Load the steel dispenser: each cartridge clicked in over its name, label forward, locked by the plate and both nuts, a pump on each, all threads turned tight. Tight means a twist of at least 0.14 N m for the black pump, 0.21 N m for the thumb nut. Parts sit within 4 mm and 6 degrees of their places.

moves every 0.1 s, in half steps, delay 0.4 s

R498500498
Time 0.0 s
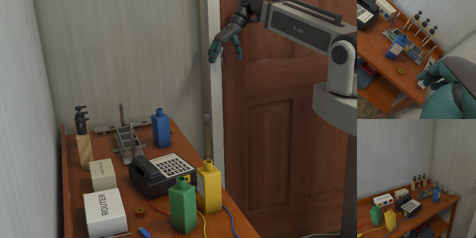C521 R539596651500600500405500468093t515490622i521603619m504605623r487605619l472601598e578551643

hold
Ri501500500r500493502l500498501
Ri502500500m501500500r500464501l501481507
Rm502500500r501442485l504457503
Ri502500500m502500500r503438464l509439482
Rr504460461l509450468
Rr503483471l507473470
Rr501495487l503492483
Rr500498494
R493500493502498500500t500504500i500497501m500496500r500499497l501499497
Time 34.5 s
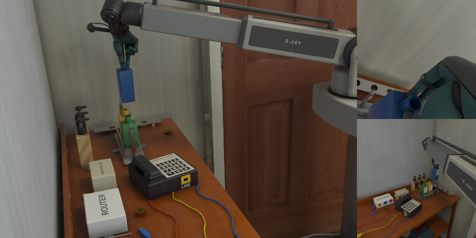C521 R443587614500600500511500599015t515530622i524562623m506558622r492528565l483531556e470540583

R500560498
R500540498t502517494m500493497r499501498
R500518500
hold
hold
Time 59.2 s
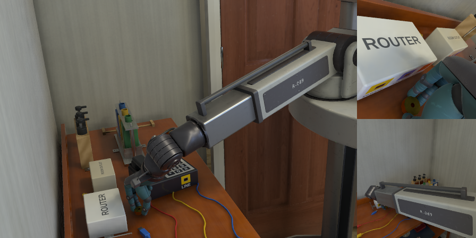C521 R463658493499600500429500570020t515527622i523563623m506561623r492529570l484530561e505602491

R485420589498450502500t501515495r500500497
R484430599498448502500r500500497
R483440607500448502500
R482450611500448502500
R482458615500446502500
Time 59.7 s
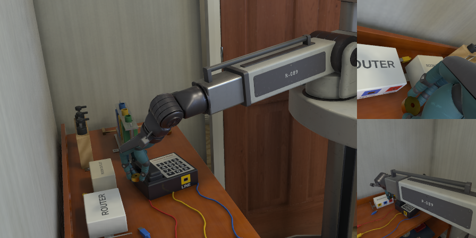C521 R461635505500600499411500546019t515527622i523563623m506560622r492528566l483531557e509584505

R482462615500446502500
R482468615500444502500
R482474615498442502500
R482484609498444502500
R482492598500444502500
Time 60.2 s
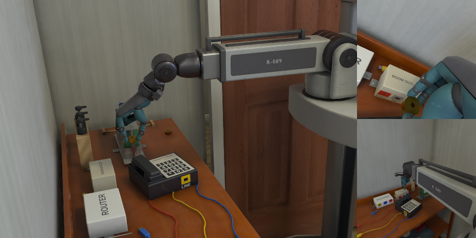C521 R457620535499600498400499498019t514528622i523563623m506560622r492528564l483531557e510571542

R485504579500450500500
R490514555500458500500
R494520527500474500500
R497522508500488500500
R498516500t501512497i499493499m500494498
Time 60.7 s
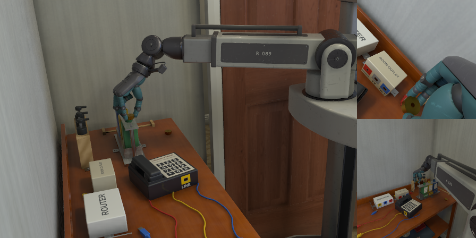C521 R452615565499600496415497448019t514528622i523563623m506560622r492528564l483531557e500567578

Rt501510498i499495499m500496499
Rm500495498
hold
hold
hold
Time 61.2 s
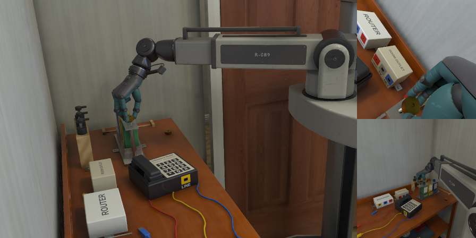C521 R451620570499600495425497434020t514528622i523563623m506561623r492528564l483531557e494571589

hold
R498500498
hold
hold
hold
R500502500501500496500
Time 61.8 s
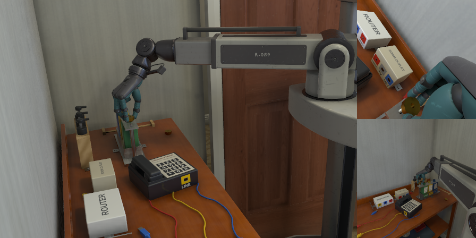C521 R451620570499600496425497434020t514527622i523563623m506560623r492528564l483531557e494571589

R498506498501500494500
R498508498501500494500
R498510500
R498512500500500498500
R498512500
R498512500
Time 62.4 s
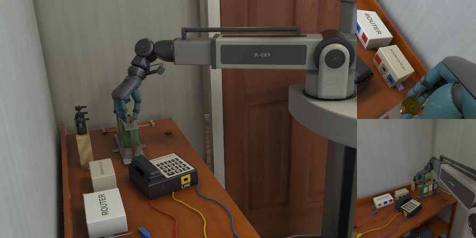C521 R451621570502600496425499434020t514527622i523563623m506560623r492528564l483531557e493571588

R500510500
R500510500
R500510500t502511496i500494498
R498498500t502513496
Ri499493498
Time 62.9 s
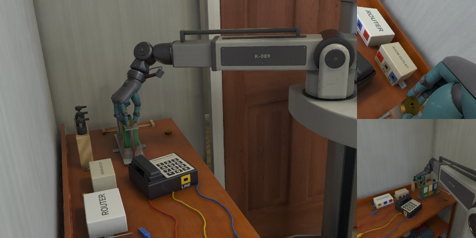C521 R451624570504600496425500434020t514527622i523563623m506560623r492528564l483531557e492573588

hold
hold
hold
hold
R502500498505520505500t502516495i499491498m500493498r500501498
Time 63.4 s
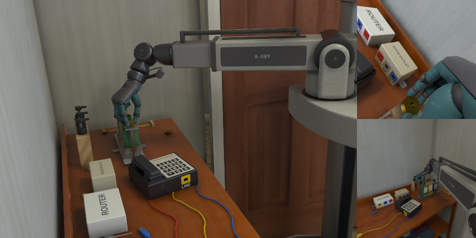C521 R451624570504600496425500434020t515528622i523563623m506560623r492528564l483531557e492573588

R502500498509542507500t502518494i499490498m500492497
R502500498508564503500t503519493i498489497m500491496
R500500498504582501500t504521492i498487497m499489495
R500500500500590500500t505524491i497486496m499487494
R500500500500590500500t504519493i498489497m499490496
R500500498502574500500t501506498i499496499m500497499r500500499
R500498498502552500500t500499500i501500500m501501500r500500501l501500500
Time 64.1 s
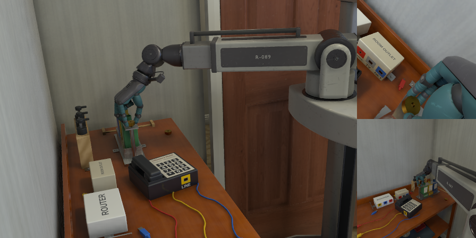C521 R451624570500600500406500466019t513529621i524563623m506561623r493529564l483531557e500573581

R498498500502528500500i500501500m501501500r499500500l501500500
R496500497502510500500t501499500i500501500m501501500r500500499l499500500
R492502489i500501500r500500499l499500500
R483500479t501498500i500503500m500503500
R465500477500498500500t502495500i500507500m500509499r500500503l500500502
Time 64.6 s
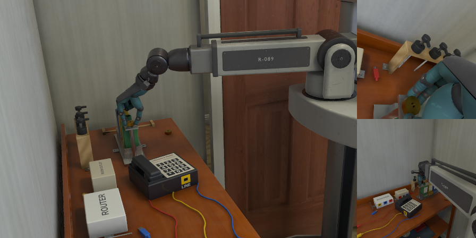C521 R451624570500600500405500530021t513527622i524564623m506562623r493529564l483531557e504573566

R452502485500496500500t502494500i500508500m500511499l501499506
R458502512500494500500t502495499m500507499r499501509l500500510
R475500537500494500500t501499500r499503507l500501510
R494500542500494500500t500502500r499502508
R509500538500494500500t495504500r499501503l500501505
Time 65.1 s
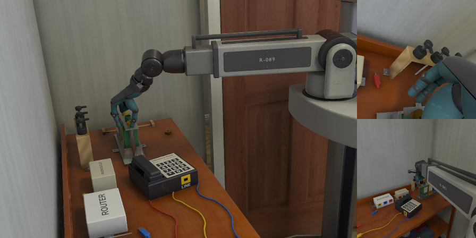C521 R446623566499600500405499531032t514522622i524569623m507569623r493529565l482531557e500573562

R524502530500494500500t490501500r500500502
R534502517500494500500t488495501r500500502l500501502
R537504497500494500500t489488503l500501502
R531504478500494500500t494485503
R520504460500494500500t498486502
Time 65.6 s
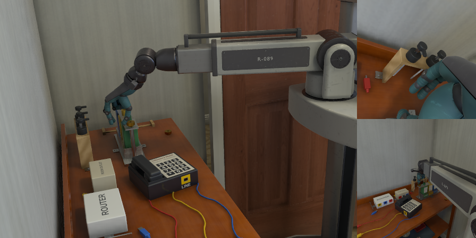C521 R442623574500600500404500526029t522530620i524573623m507573622r491531576l482532568e495573568

R505502452500494500500t502490501
R479500461500494498500t505499500
R459500476500494498500t505504500
R457500506500494500500t504506500
R469500532500494502500
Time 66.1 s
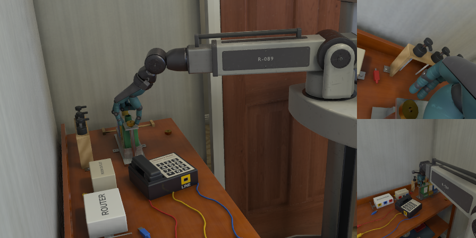C521 R450624569499600500402499521040t509518622i524573623m507573622r492531578l482532570e503573568

R488500541500494500500
R505502539500494500500t495503499
R520504533500494500500t491499500
R533504523500494500500t489493501
R536504503500494500500t491488502
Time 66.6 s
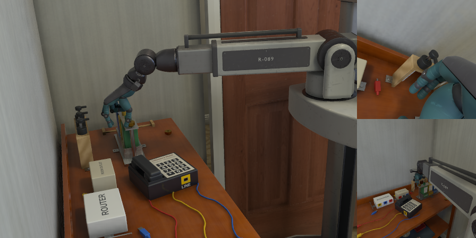C521 R441624569500600500401500516037t522522622i524573623m507573622r492531578l482532570e495573567

R535504483500494500500t495485503
R525502463500494500500t498486502
R511500453500494500500t502490501
R484500457500494500500t504498500
R462502472500494500500t505504500
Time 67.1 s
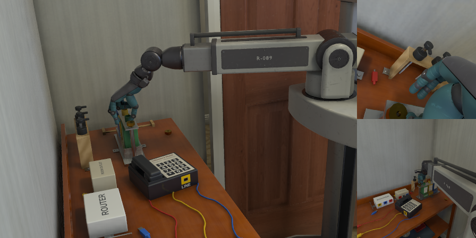C521 R447624574500600500401500511031t510527621i524573623m507573622r492531578l482532570e499573573

R457502502t504506500
R465500529500496500500
R482500538500494500500
R500502540500494500500t494503499
R517502537500494500500t491499500
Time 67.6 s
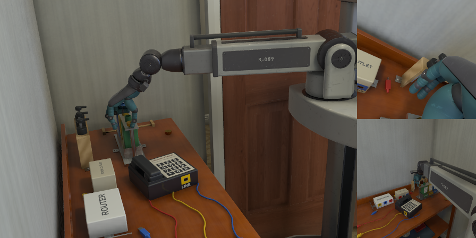C521 R445624564500600500400500505040t513518622i524573623m507573622r492531578l482532570e499573566

R529504526500492500500t489493501
R536504505500492500500t491488502
R536502485500494500500t495487502
R531502468500494500500t499488502
R516502456500494500500t503492502
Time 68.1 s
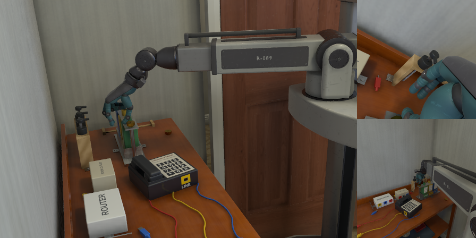C521 R443624573500600500400500501026t517532620i524573623m507573622r492531578l482532570e495573574

R490500456500494500500t504499501
R464500467t505504500
R456502496500496500500
R462502523500494500500
R479500535500494500500t500502499
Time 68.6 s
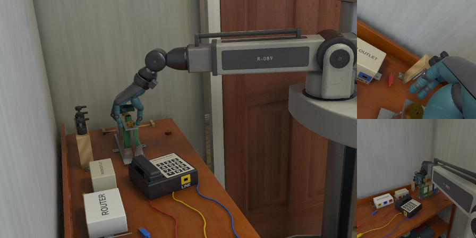C521 R450624566499600500400499495042t511517623i524573623m507573622r492531578l482532570e503573571

R494500540500494500500t495503499
R513502538500494500500t490499500
R526504532500494500500t488494501
R535504511500492500500t490488502
R538504491500494500500t494485503
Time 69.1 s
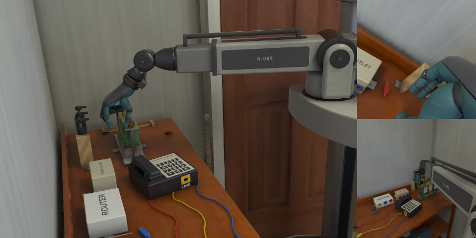C521 R441624567500600500400500491035t523524622i524573623m507573622r492531578l482532570e494573572

R532502472500494500500t499487502
R522500459500494500500t503491502
R496500457500494500500t505499501
R469500461500494498500t505504500
R457500490500496498500
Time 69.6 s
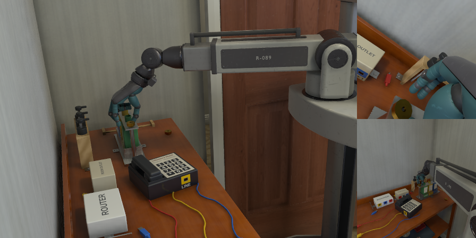C521 R447624572499600500401500485034t508524621i524573623m507573622r492531578l482532570e500574577

R459500518500496500500t502504499
R475502533500494502500
R490502539500494500500t495503499
R506502539500494500500t492499500
R521504533500492500500t490493502
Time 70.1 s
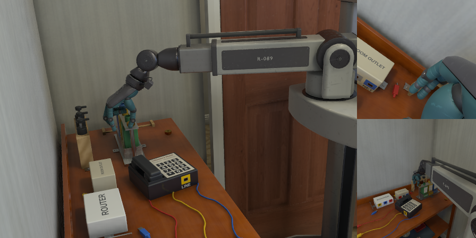C521 R444624564500600501402500480039t517519623i524573623m507573622r492531578l482532570e496573571

R534504517500494500500t491489503
R539504495500494500500t495486503
R534502487t499488502
R526500488t503492501
R515500492t504501500
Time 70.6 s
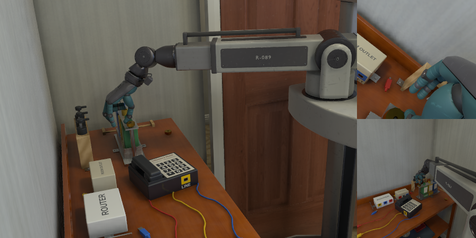C521 R444624572500600500403500474028t513530620i524573623m507573622r492531578l482532570e494573579

Rt504504499
Rt503505499
hold
R498500498
R500500488
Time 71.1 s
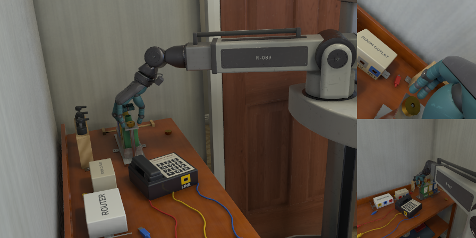C521 R451624570500600501404500472040t513518623i524573623m507573622r492531578l482532570e502573578

R497502475
R485502464500496500500
R469500461500492500500
R460500484500490500500
R458500514498492500500
R469502530498492500500
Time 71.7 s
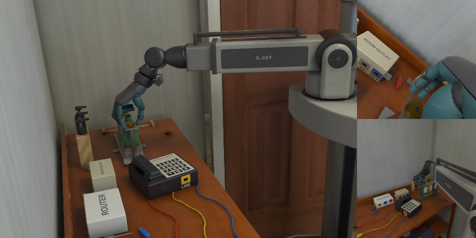C521 R451624567500600501404500472037t515522622i524573623m507573622r492531578l482532570e502573576

R485502534500490500500
R503502537500490500500t492497501
R517504535500490500500t491493502
R531504521500490500500t492488503
R538504501500490500500t496486503
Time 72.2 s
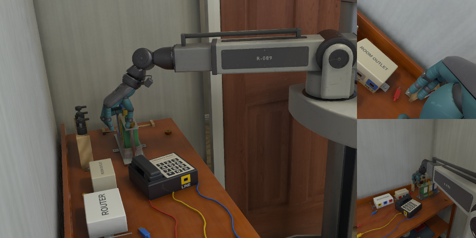C521 R442624565500600500406500465034t521525621i524573623m507573622r492531578l482532570e492573576

R541502482500490500500t500488501
R533500466500490500500t502493500
R508500457500490500500t504500500
R482500455500490500500t504504500
R463500477500492500500t503505500
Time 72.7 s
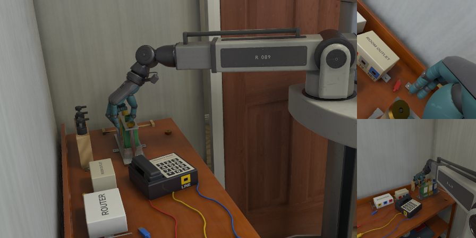C521 R447625571500600500410500456036t510522622i524573623m507573622r492531578l482532570e495574583

R457500504500492500500t501504499
R464500523500490500500t500503499
R477502533500490500500t495503499
R495502538500490500500t491499500
R509502536500490500500t490493501
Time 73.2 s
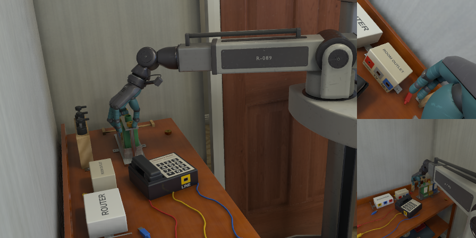C521 R448624561500600501414500448039t515519623i524573623m507573622r492531578l482532570e494574576

R525504526500490500500t492489502
R537504511500490500500t496487503
R544502492500490500500t500488502
R540500475500492500500t503492502
R518500460500492500500t504500500
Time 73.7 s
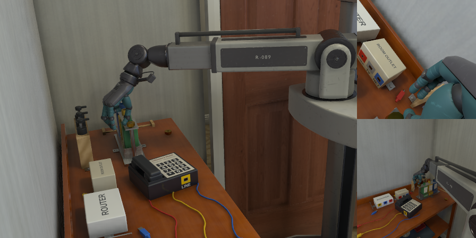C521 R443624568500600501419500441027t514531620i524573623m507573622r492531578l482532570e488573584

R493500452500490498500t504504500
R470500467498490498500
R457500492498492500500
R458502512500492500500
R468502528500490500500t496502499
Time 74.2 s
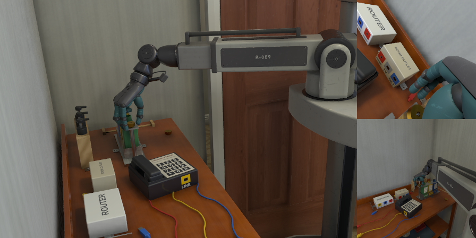C521 R452624565499600501425500434041t512517623i524573623m507573622r492531578l482532570e496574582

R484502538500490500500t492499500
R502502543500490502500t491494501
R521504533500490502500t493490502
R535504521500490500500t497489502
R537502509502496500500t500492501
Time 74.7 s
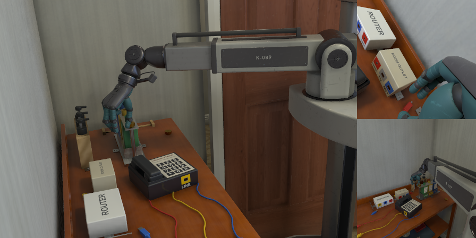C521 R444624562500600500431500428031t521527621i524573623m507573622r492531578l482532570e485573582

R528500502t503502500i500498500
R514500500t503507500i500495500m500496501
R504500501500498500500t503507500
Rt502506500i500495500m500496500
Rt501505500i500495500m500494500
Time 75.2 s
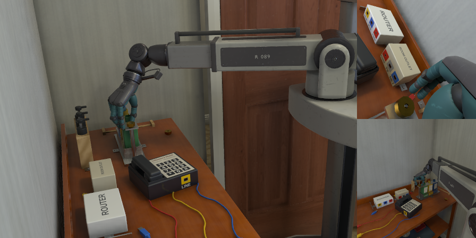C521 R448625570499600500437500423038t511521622i524573623m507573622r492531578l482532570e489574589

Rt500505500i500495500m500494500
Rt500500499i500495500
Ri500499500m500494500
Rt501508497i499496499m500497498r500500499
R498502500500502500500t502519494i498492498m499493496r500499496l501499497
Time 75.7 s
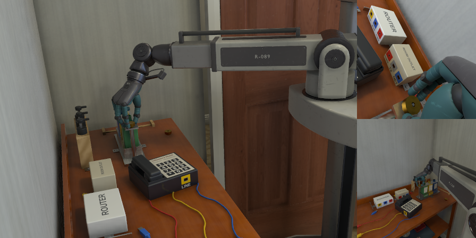C521 R451625570499600501437500422026t515527622i524567623m507568623r492531578l482532570e491574589

R498500500500516500500t503525491i498489497m499490495l502499496
R498500500500532500500t502523492r500499496
R498500500500550498500t503524491i498488497r500499496l502500496
R496500499498564498500i498489497r500499496l501500496
R496500499500570500500t503523492r500499496
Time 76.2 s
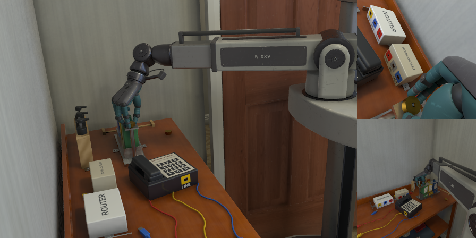C521 R451625570499600501435500424021t515528622i524564623m506563622r492531576l482532569e491574589

R498500500500572502500t503524491r500499496l501499496
R498500500500572502500t503521493i499491498m500491497r500499496l501500496
R498500502502572500500
R498500502502572500500t507522493m499489496r500499496l500500497
R498500502500572500500t508523492i497490498m499488495r500500496l500500498
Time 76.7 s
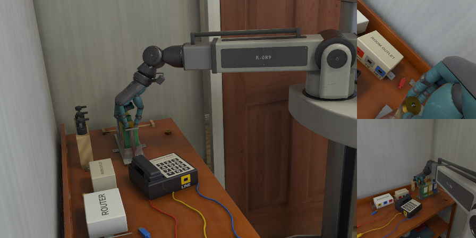C521 R451625570500600500405500469020t514529622i524563623m506564622r492529571l483531563e500574580

R498500502500572500500
R497500504502570500500t510522491i497490497r500500497
R497500504502554498500t512522491r500500497
R497500504500534498500
R498500500500496500500
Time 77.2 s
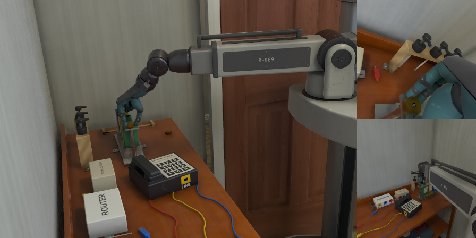C521 R451625569499600500406500535018t510530621i525562623m506564623r492528566l483531557e504574565

Rt513523491i498489497m499493497r500501498
hold
hold
hold
R496502497498512500500t513523491i497487497r499500499
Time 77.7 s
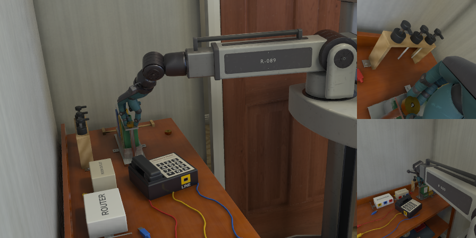C521 R452625570499600500420499560017t510530621i524562623m506561622r492528564l483531557e501574558

R496502497498524500500t513526489i497485496m500491496
R496502497498536498500t514527489
R494502497498546498500
R494502497498550500500i497484495
R494502497500552500500
R494502497500554498500
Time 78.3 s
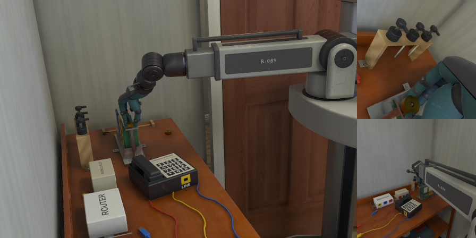C521 R452625570499600500426499568017t512530622i524563623m505560622r492529564l483531557e501574557

R494502497498552498500
R494502497498542498500
R494502497500530498500t515528488
R494502499500516500500
hold
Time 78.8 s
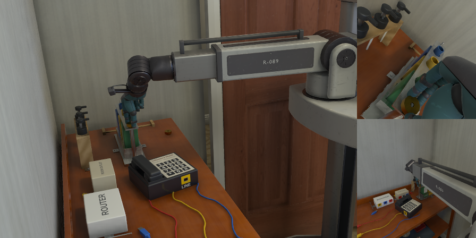C521 R452625570499600500466500594017t512530622i524562623m506560622r492529564l483531557e491574549

R496502499
hold
R494502499498502498500
R494502499498508498500t517528487
R496502499500516500500
R496502499500526500500
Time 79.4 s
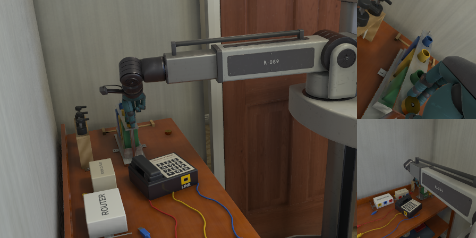C521 R452625570499600500484500599017t511530622i524562623m506561622r492529564l483531557e485574547

R494502499498536498500
R494502499498540498500
R496502501498540500500
R496502501498532500500
R496502501498524498500
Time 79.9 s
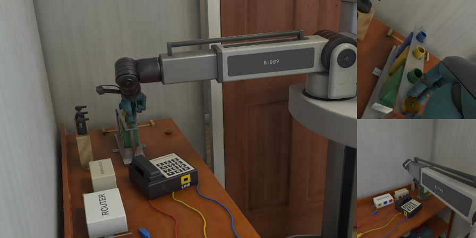C521 R452625570499600501499499600017t512530621i524563623m506562622r492529564l483531557e482574546

R496502501498514498500
Ri496484495m500489495
hold
hold
R498500500500500500500
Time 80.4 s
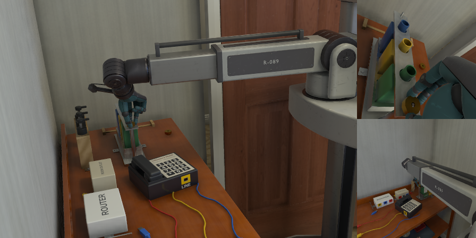C521 R452625570499600500526500596018t511530621i524562623m506563622r492529564l483531557e474574546

hold
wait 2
R498502502498494500500t511517494i498490497m499493497
R496502501498486498500t502503500i500498500m500499500r500500499
R496502501498490498500t500499500i500501500m500501500r500500499l499500500
Rr499500500l499500500
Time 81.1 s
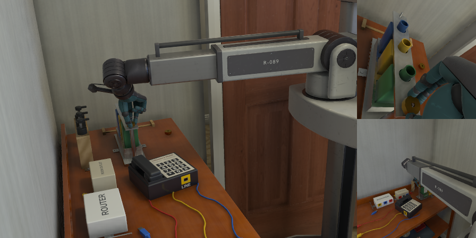C521 R452625570499600501526499597018t511530621i523563623m507563622r492529564l483531557e474574546

R498502500498500500500t501500500i500501500m500501500r499500500l501500500
Rt502500500i500501500m500501500r500500501l501500500
Rt502496500i500504500m500504500r501500500
Rt504492499i500509499m500510500r500501504l501499505
Rt505492499r500501506l501499507
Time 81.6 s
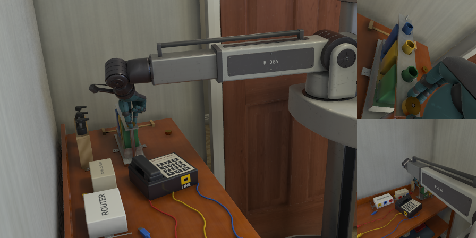C521 R452625570499600500519500598022t509528622i523565623m507564622r492528564l482531556e475574546

Rt503496500i500505500m500505500l500500507
R500498502t502500500r499502508l500501505
R500484502t501502501r499502506l499502508
R500470502500498500500r499502506
R501466504500490500500r500501503
R506466515500478500500
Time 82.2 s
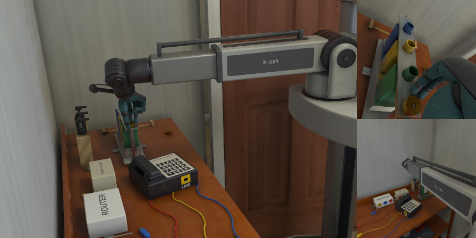C521 R451625570499600500519500598039t514520621i523573623m507574622r492529570l483530562e475574546

R515474536500460500500l500501502
R524488556500448500500
R532502571500444500500
R535512578500442500500
R537522582500442500500
